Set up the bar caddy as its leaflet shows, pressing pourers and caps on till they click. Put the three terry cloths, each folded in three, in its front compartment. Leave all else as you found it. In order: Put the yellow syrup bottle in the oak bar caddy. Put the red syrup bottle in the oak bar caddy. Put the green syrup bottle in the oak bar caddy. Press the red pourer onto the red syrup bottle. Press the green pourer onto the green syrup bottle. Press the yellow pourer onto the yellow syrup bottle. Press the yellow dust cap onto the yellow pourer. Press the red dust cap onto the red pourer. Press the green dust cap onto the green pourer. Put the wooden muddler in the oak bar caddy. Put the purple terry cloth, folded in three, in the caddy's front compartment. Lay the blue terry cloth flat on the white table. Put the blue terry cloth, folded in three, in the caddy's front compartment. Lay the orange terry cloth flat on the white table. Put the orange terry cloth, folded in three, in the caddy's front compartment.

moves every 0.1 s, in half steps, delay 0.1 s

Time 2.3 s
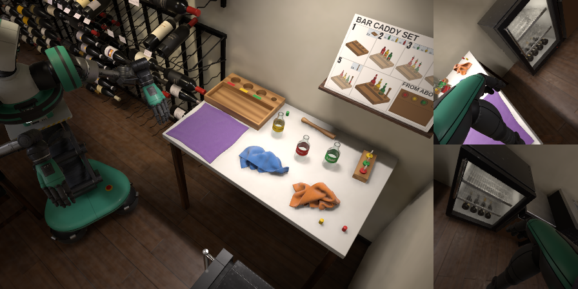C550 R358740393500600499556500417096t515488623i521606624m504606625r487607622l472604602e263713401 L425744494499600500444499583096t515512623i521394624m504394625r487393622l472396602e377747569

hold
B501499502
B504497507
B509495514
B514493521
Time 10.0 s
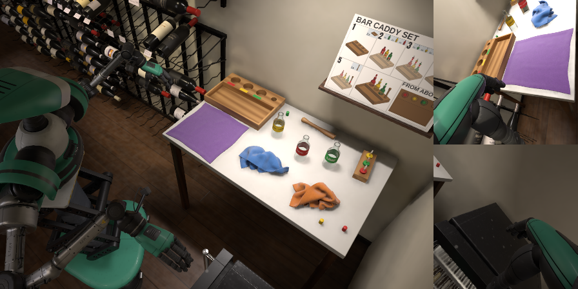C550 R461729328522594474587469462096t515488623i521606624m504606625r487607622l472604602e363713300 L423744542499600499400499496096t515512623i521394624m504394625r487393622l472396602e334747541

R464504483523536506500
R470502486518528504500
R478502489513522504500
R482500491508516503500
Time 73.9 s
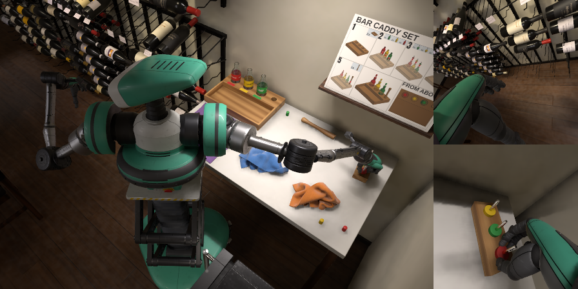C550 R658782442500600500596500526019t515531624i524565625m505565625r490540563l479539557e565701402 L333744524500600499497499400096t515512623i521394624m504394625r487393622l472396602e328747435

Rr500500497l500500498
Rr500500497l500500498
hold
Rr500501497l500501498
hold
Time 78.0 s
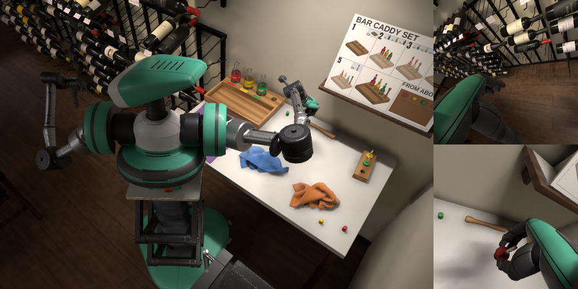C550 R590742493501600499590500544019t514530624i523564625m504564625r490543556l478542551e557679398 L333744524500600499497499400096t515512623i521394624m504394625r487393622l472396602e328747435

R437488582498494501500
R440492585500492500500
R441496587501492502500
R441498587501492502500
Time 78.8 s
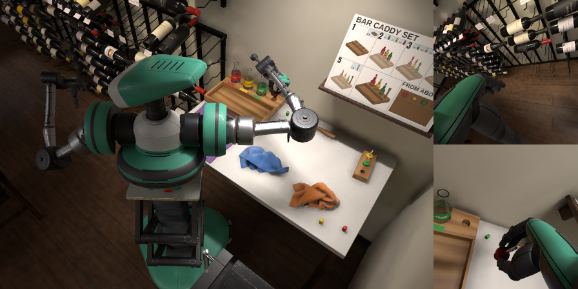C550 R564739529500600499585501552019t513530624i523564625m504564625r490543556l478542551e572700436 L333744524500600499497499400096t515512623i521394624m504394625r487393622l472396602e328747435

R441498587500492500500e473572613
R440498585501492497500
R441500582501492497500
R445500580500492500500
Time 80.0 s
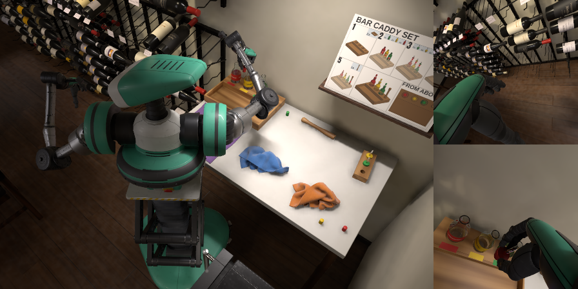C550 R531739579500600498577501564019t513530624i523564625m504564625r490543556l478542551e544720491 L333744524500600499497499400096t515512623i521394624m504394625r487393622l472396602e328747435

R476508567
R481508564504498500500t506536484
R484508560
R487508557502498499500
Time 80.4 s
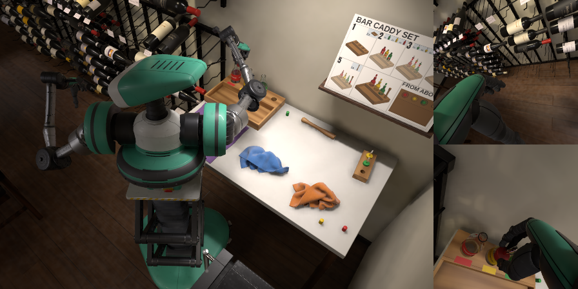C550 R525740593500600498575501566019t513530624i523564625m504564625r490543556l478542551e532717500 L333744524500600499497499400096t515512623i521394624m504394625r487393622l472396602e328747435

R487508549
R493504531
hold
R505500502503500501500
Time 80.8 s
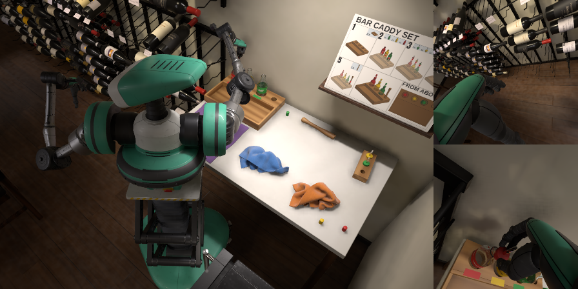C550 R521742602500600498574501567019t514530624i523564625m504564625r490543556l478542551e521712505 L333744524500600499497499400096t515512623i521394624m504394625r487393622l472396602e328747435

hold
R502500499
hold
R502502499502500499500
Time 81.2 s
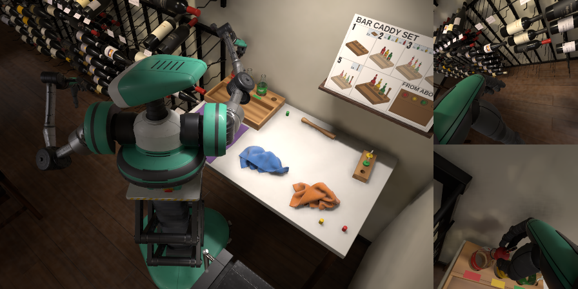C550 R522742603500600499574501567019t514530624i523564625m504564625r490543556l478542551e521712505 L333744524500600499497499400096t515512623i521394624m504394625r487393622l472396602e328747435

R506508503505500497500
R511514508509500495500
R508510507
R504504503
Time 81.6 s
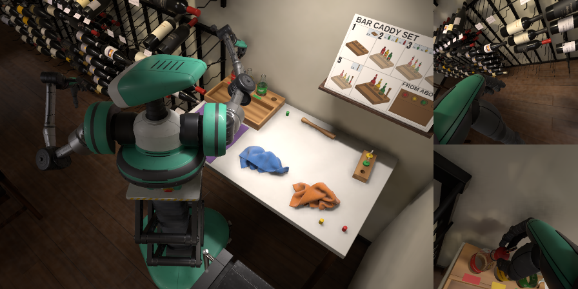C550 R523743603502600503574497567019t514530624i523564625m504564625r490543556l478542551e522714504 L333744524500600499497499400096t515512623i521394624m504394625r487393622l472396602e328747435

hold
hold
R500502500
R498504501
R498506501e504496498
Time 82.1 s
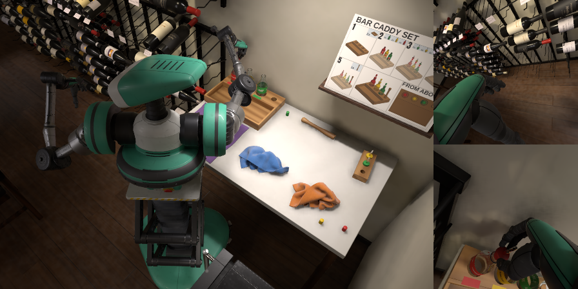C550 R524744604502600503574496567019t514530624i523564625m504564625r490543556l478542551e523714504 L333744524500600499497499400096t515512623i521394624m504394625r487393622l472396602e328747435

R499506498
R501504497i497477490m501481490
R500504500
R500504500
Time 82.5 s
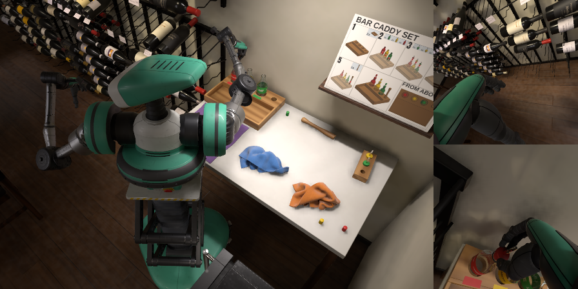C550 R523746604502600503574496567019t514530624i523564625m504564625r490543556l478542551e523714504 L333744524500600499497499400096t515512623i521394624m504394625r487393622l472396602e328747435

R500506500
R502506499
R500506500
R500506500
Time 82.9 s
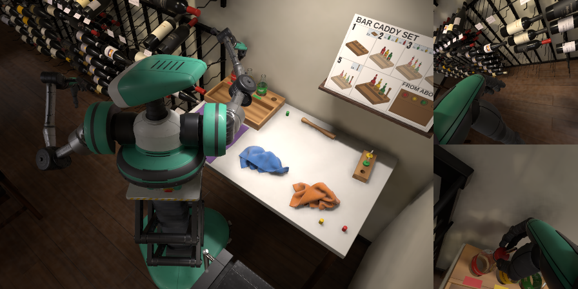C550 R523747604502600503574496567019t514530624i523563625m505564624r490543556l478542551e523715504 L333744524500600499497499400096t515512623i521394624m504394625r487393622l472396602e328747435

R500506500
R500506500
R500506500
R500506500
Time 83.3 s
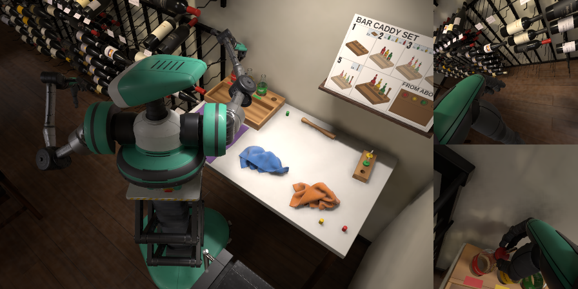C550 R523748604502600503574496567019t514530624i523563625m505564624r490543556l478542551e523715504 L333744524500600499497499400096t515512623i521394624m504394625r487393622l472396602e328747435

R500504500
R500504500
R500506500
R499506498
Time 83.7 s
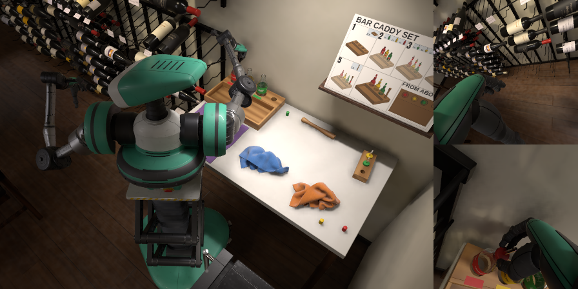C550 R523750604502600503574496567019t514530624i523563625m505564624r490543556l478542551e523716503 L333744524500600499497499400096t515512623i521394624m504394625r487393622l472396602e328747435

R499508498
R500510500
R500500500
R500500500
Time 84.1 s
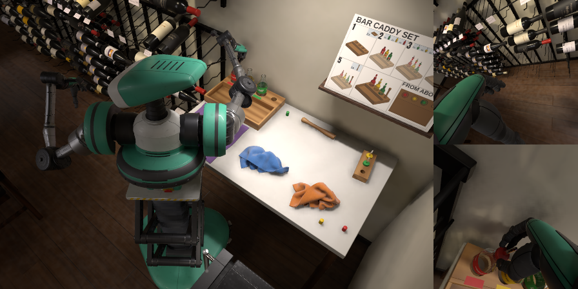C550 R523750604502600504574496567019t514530624i523563625m505564624r490543556l478542551e523716503 L333744524500600499497500400096t515512623i521394624m504394625r487393622l472396602e328747435

hold
hold
hold
hold
hold
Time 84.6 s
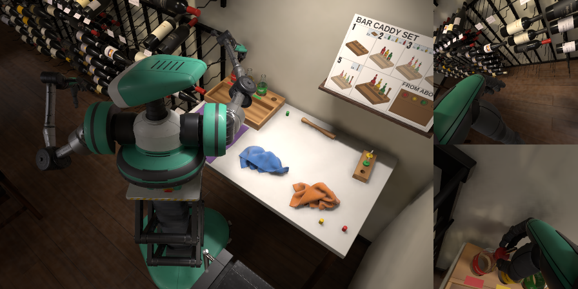C550 R523750604502600503574496567019t514530624i523563625m505564624r490543556l478542551e523716503 L333744524500600499497499400096t515512623i521394624m504394625r487393622l472396602e328747435

R500502500
R500504500
hold
R500506500
R500508500
R500508500
R500510500
R500512500
hold
R500514500
hold
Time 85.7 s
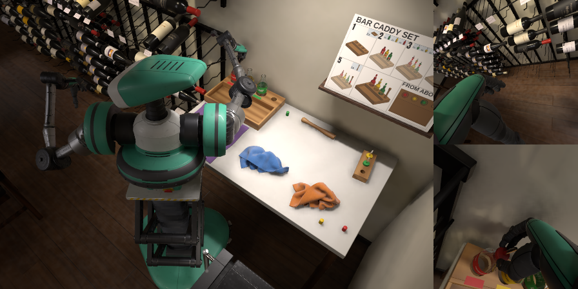C550 R523750604502600504574496567019t514530624i523563625m505564624r490543556l478542551e523716503 L333744524500600500497500400096t515512623i521394624m504394625r487393622l472396602e328747435

R500516500
R501516502
R501518502
hold
R500520500
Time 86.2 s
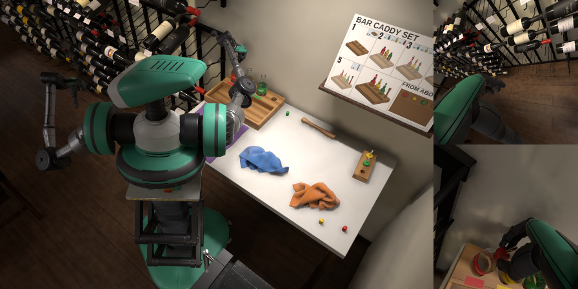C550 R523750604502600504574496567019t514530624i523563625m505564624r490543556l478542551e523717503 L333744524501600500497500400096t515512623i521394624m504394625r487393622l472396602e328747435

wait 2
R501514502
R500508500t506537483m501482492
R500504500
R501500502
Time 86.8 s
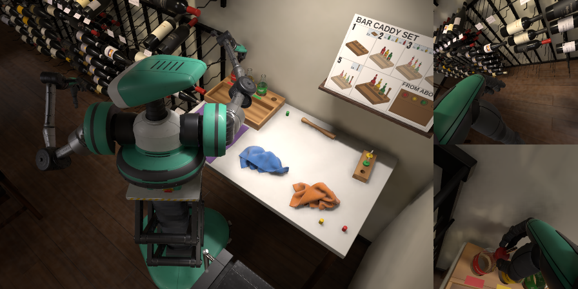C550 R523750604502600504574496567020t514529624i523563625m506564625r490543556l478542551e523717503 L333744524501600499497499400096t515512623i521394624m504394625r487393622l472396602e328747435

R501498502
R500496500
hold
R500496500
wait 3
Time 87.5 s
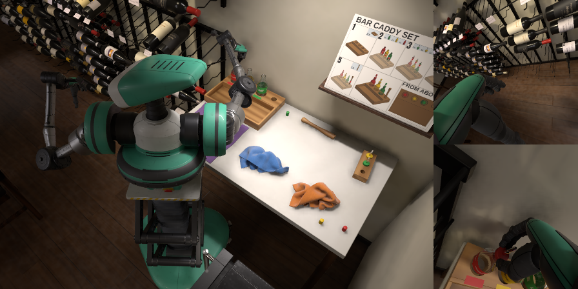C550 R523750604502600503574496567020t514529624i523563625m507565625r490543556l478542551e523716503 L333744524500600499497499400096t515512623i521394624m504394625r487393622l472396602e328747435

R500500500t505529489i498483494m499486494
R500502500t502510497i499494498m500495498
Rt500499500i500501500m500501500
Rt499499500i499501500
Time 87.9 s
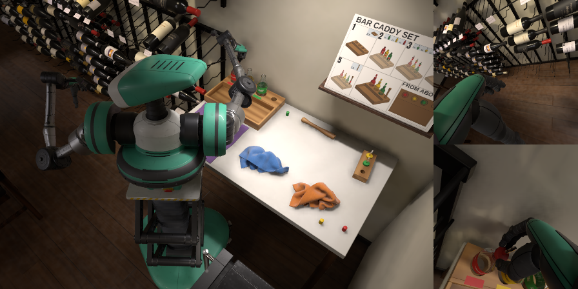C550 R523750604502600503574496567021t515528624i523564625m508565625r490543556l478542551e523716503 L333744524500600499497499400096t515512623i521394624m504394625r487393622l472396602e328747435

Rt499499500i499502500m500502500
Rt500499500i500502500m500502500
Rt500494500i500505500m500506500r500499501l500499501
R500496500t500493500i500507500m499508500r500498504l500500503
R499478498t500495500i500505500m499505500r500499504l501498505
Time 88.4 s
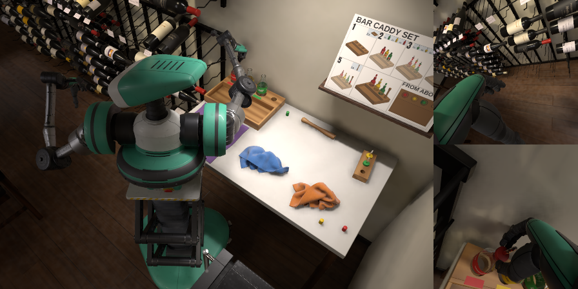C550 R523750604502600503574496567028t514525624i523568625m507569625r490542556l478542551e523716503 L333744524500600499497499400096t515512623i521394624m504394625r487393622l472396602e328747435

R498458496t501499500i501502500m499500500r500499507l501499503
R498444496l501498504
R499442494r500499505l501499504
R499452494r500500502l501499503
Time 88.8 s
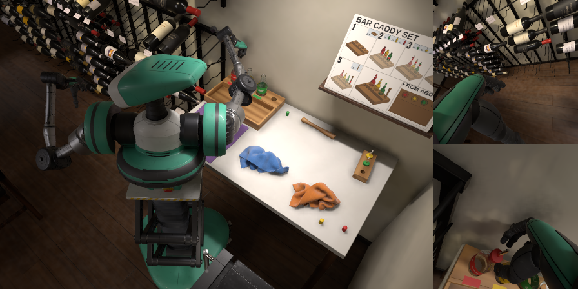C550 R523743604502600503574496567037t515521624i524573625m506573625r490540563l478540556e523713504 L333744524500600499497499400096t515512623i521394624m504394625r487393622l472396602e328747435

R499466494r500500501l500500502
hold
R500494500
hold
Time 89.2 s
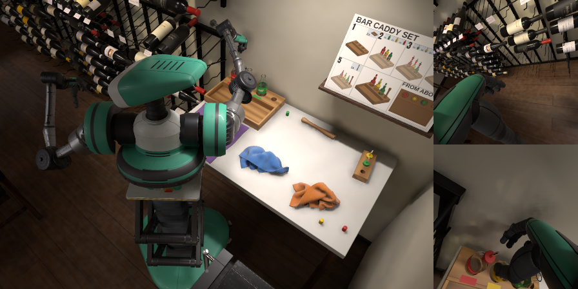C550 R523735603502600504574496567036t515521624i524573625m506572625r490540566l479539559e523710504 L333744524500600499497499400096t515512623i521394624m504394625r487393622l472396602e328747435

hold
R504500478t500497500i500502500m500503500
R507500453498502501500t500496500i500504500m500504500
R513500439496504502500i500503500
